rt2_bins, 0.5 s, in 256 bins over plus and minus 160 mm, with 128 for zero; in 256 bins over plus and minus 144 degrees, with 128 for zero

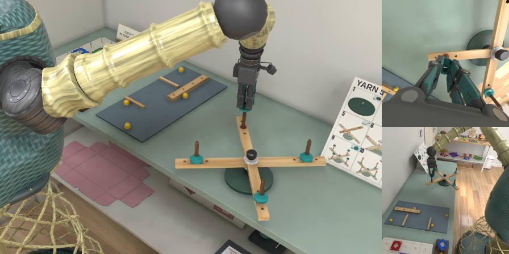R 748 -237 184, 0 0 -100, -81 -58 0, 19. Base. Camera -237 -1224 1109, 49 63 -60, 80 -60 2

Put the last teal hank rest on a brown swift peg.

0 128 128 114 128 128 128 254 128 128 128
